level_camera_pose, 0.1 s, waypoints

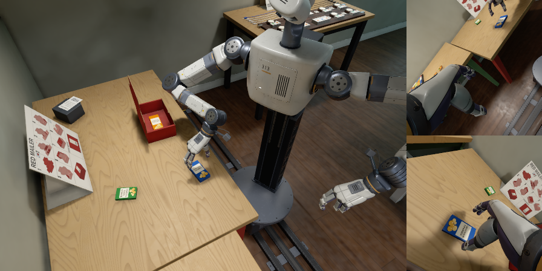R -34 950 792, 0 100 1, -82 0 -57, 86, tips 15 -4 125, 24 97 125, 7 97 125, -10 40 66, -21 39 59. L 454 843 497, -1 100 0, 100 1 5, 85, tips 15 4 124, 24 -97 125, 7 -97 125, -10 -41 66, -22 -39 59. Base. Camera 1041, -1 71 71, 100 1 0
R491738448500600501418500443086t500500500i500500500m500500500r500500500l500500500 L613711374499600500600501505085t500500500i500500500m500500500r500500500l500500500 B500500500

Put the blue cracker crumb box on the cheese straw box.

R491739448500600500417500444086m500501500r500500499l500500499 Li500501501r500500499
